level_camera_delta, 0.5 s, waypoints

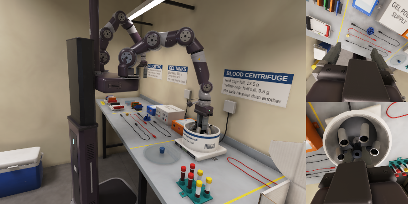R 289 329 866, 1 100 0, 42 0 -91, 30. L -93 111 1411, 0 100 0, 65 0 -76, 94. Base. Camera 464, 1 23 97, 100 -5 0

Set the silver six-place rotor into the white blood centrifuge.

R499544500500500500471 L499500500 B500500500
